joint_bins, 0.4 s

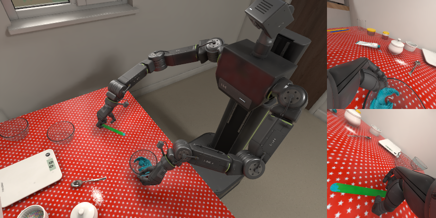R joints 59 45 -63 69 -116 49 -161, 659 -292 19, -1 13 -99, 100 8 0, 24, tips 13 14 90, 13 65 91, 5 37 63, -8 34 56, -18 33 50. L joints 39 14 -41 86 6 -63 108, 661 42 51, 44 -63 -64, -72 -68 17, 0, tips 13 -31 105, 18 -44 106, 3 -44 105, -11 -42 103, -24 -47 92. Torso joints 621. Camera 846 362 818, -45 -54 -71, -82 57 8

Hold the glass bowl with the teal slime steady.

126 128 128 127 127 125 128 76 128 128 128 128 128 128 128 128 128 128 128 128 128 128 128 128 128 128 128 128 128 128 0 129 120 125 127 133 126 128 130 127 129 128 127 129 129 128 128
